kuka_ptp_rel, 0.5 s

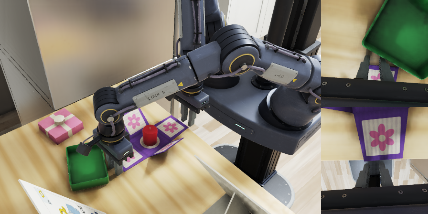R joints -39 33 -8 129 -25 32 54, 301 -59 10, 0 0 -100, 1 -100 0, 20. L joints -30 71 -9 49 -10 69 31, 590 -59 12, 0 0 -100, 1 -100 0, 20. Torso joints 461. Base. Camera 916 457 749, -52 -55 -65, -73 68 1

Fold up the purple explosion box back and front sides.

R: PTP_REL {A1 0.55, A2 0.21, A3 0.03, A4 -0.70, A5 0.03, A6 0.32, A7 -0.61}
L: PTP_REL {A1 -0.78, A2 -1.76, A3 -0.09, A4 3.64, A5 -0.07, A6 -1.71, A7 0.78}
